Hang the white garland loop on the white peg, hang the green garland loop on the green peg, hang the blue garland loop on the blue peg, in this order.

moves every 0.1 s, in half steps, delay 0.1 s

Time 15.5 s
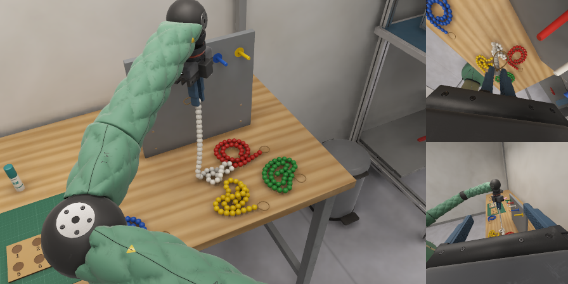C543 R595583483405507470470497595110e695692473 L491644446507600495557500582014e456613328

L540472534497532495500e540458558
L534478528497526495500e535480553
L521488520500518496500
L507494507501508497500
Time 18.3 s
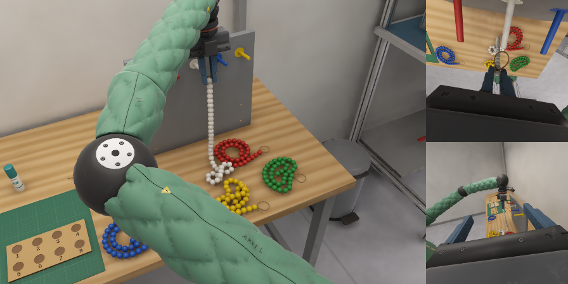C543 R595583483405507470470497595110e695692473 L494639455504599488597499526014e465598338

L491494501500536500500
L490494504499536498500
L489492509500526500500
L488490515500516500500
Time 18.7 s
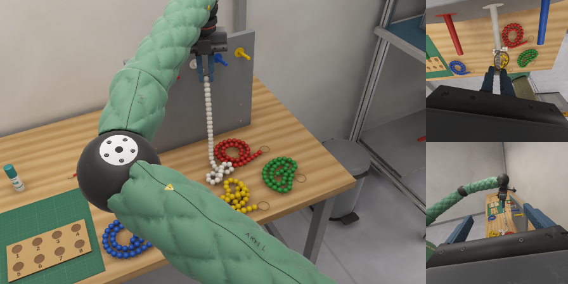C543 R595583483405507470470497595110e695691473 L492638457501599487600499497014e467599340

L486486523500508500500e528488534
L485484528e536474536
L485484533e539484544
L482492532503498501500e532502541
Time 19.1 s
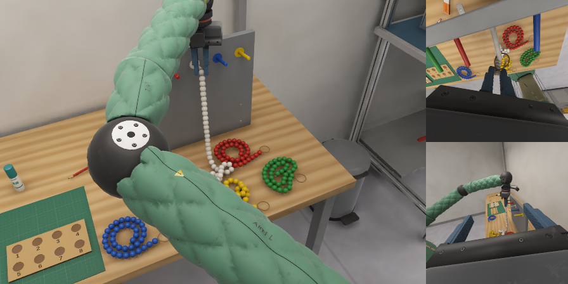C543 R595583483405507471470497595110e695692473 L488636464501599486600499494014e472594345

L479498527513494502500e512514523
L475502517523486503500e492518498
L473506510529482501500
L476508507531482500500
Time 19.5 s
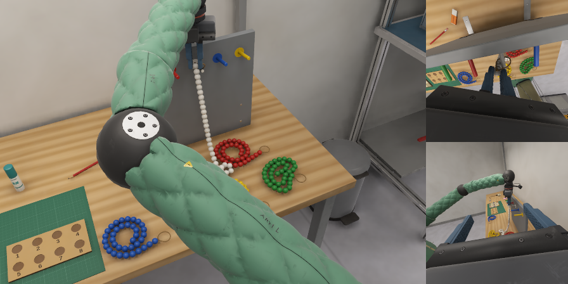C543 R595583483405507470470497595110e695691473 L483637469500600500600500503014e469595342

L484514508532482502500e469540477
L491522508533482503500e468544475
L494526506532482506500
L495526503531482504500
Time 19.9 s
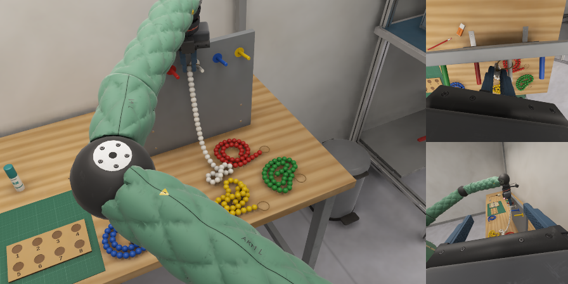C543 R595583483405507471470497595110e695692473 L480642472495597524599501516014e461601333

L498520501525486503500
L499514498518490503500
L499504498
hold
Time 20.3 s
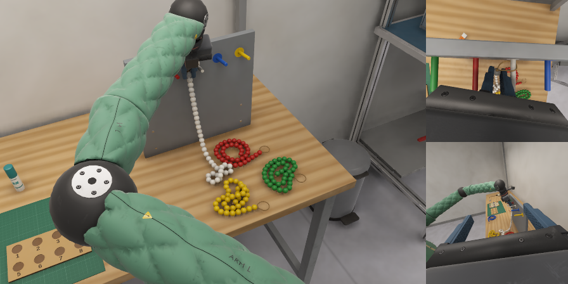C543 R595583482405507471470497595110e695692473 L480646472491593536597500524014e458603328

L501496497502500499500
hold
L500496496500500500500
hold
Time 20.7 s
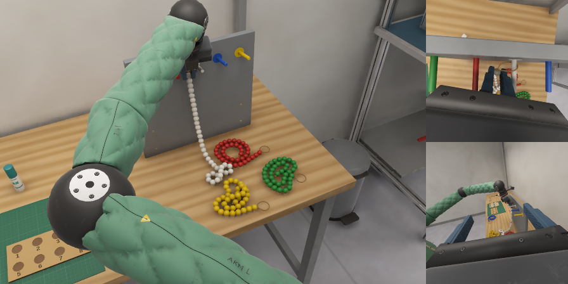C543 R595583483405507470470497595110e695691473 L480646472491593536597500524014e458603328

L501496497500500500510
L501496497500500500508
hold
hold
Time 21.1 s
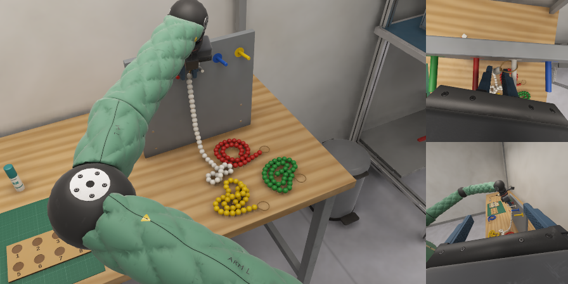C543 R595583483405507470470497595110e695692473 L480646472491593536597500524022e458603328

hold
hold
hold
hold
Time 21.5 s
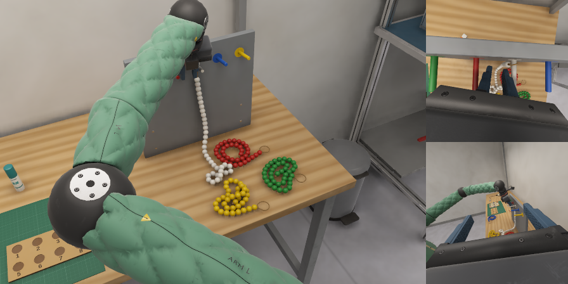C543 R595583483405507470470497595110e695691473 L480646472491593536597500524022e458603328

L507494481
L515488463
L522482444
L529480433500502500500
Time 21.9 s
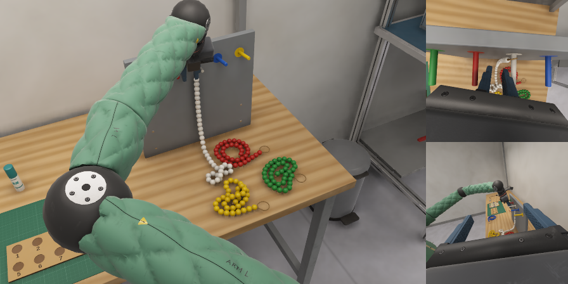C543 R595583483405507470470497595110e695691473 L482644467491593536597500524022e455602322

L531484432498512501500
L530490435497522502503
L528496438497530502500
L529498440497536502500
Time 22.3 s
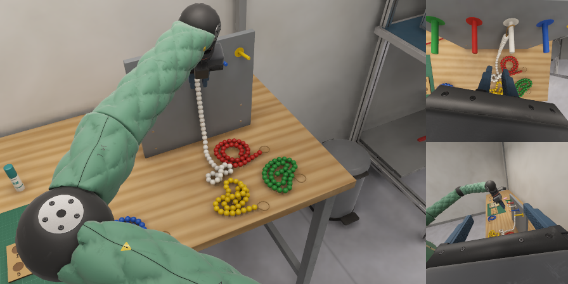C543 R595583482405507471470497595110e695692473 L489642453494593536599502513025e451602312

L532504445495536503500e489514479
L536510452495536503500e493516488
L542518465495538503500e496520500
L544524476497538502503e497526511
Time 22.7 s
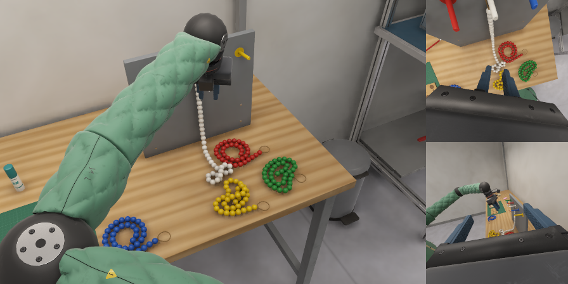C543 R595583482405507470470497595110e695692473 L498645442502594533598505481025e449604307

L545530486497536502500e501526521
L547536492495536503500
L551540495495536503500
L552540496497536502500
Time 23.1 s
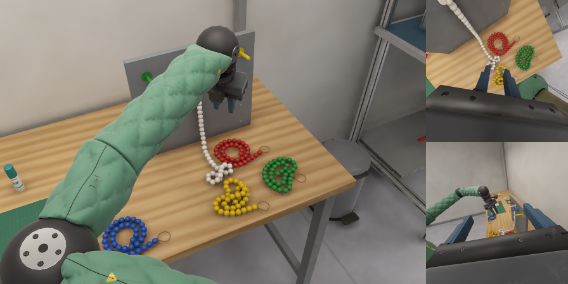C543 R595583483405507470470497595110e695692473 L507652440507595529591506458028e449608310

L552538496497536502500
L552538496498536504503
L552540496498538504500
L552540496495538503504
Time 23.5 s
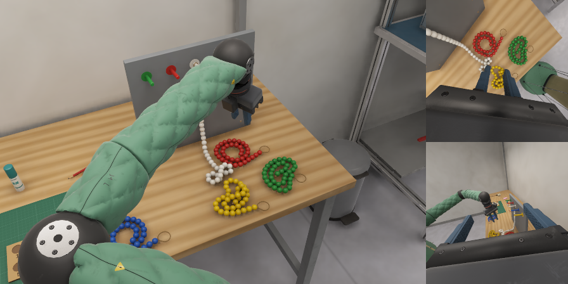C543 R595583483405507470470497595110e695692473 L519662440513596523573507432031e451614317

L550542497495536503500
L550540497498536504500e516526544
L548540494498536504500e516522542
L548542494495538503500
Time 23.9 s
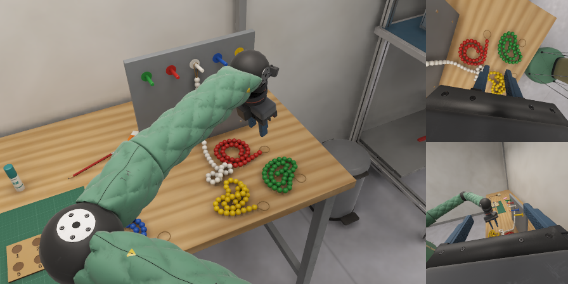C543 R595583483405507470470497595110e695691473 L530672440516597516551506414033e453618325

L545544496495536503500
L543544497498536504503
L544546494498536504500
L542544495497536502505
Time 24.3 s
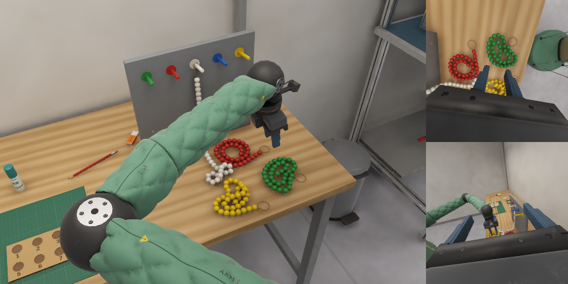C543 R595583483405507470470497595110e695692473 L540682440517598509525504403033e457624333

L540546496497536502500
L539548495496536505506
L536550494496536505500
L535548495498536504500
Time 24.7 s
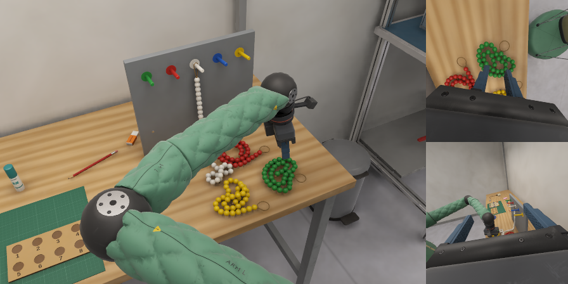C543 R595583483405507470470497595110e695691473 L549694440515599501497501400039e461630341

L527542495498530504500
L523532495498524501500
L512516497500514500500
hold
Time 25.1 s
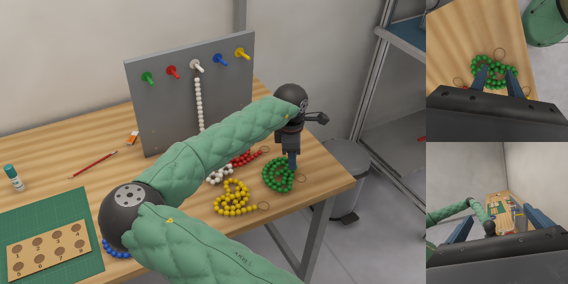C543 R595583483405507470470497595110e695691473 L553701439514599497479500402039e464634345

hold
L509504495499498503500
L516512492501496506500
L524520490502494511500e517498525
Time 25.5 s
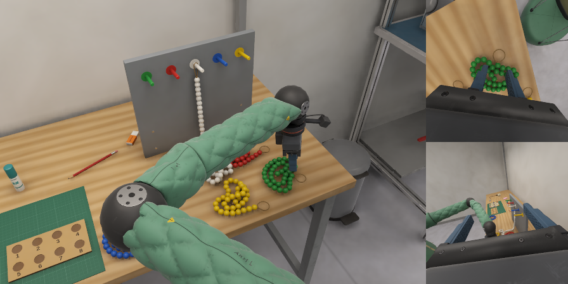C543 R595583482405507471470497595110e695691473 L555702439512599497480499402039e465634347

L526522489502494511500e520498528
L523524491502496511500e518504526
L518526491502496508500e519510523
L510526494e512514516
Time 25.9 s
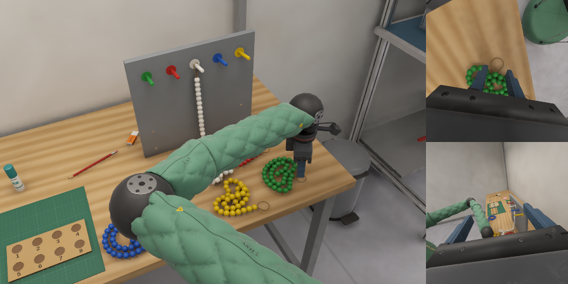C543 R595583483405507470470497595110e695691473 L560709437504600499484499401039e468633351

L502522496e509516511
L501520497e508522509
L501518497
L501510497
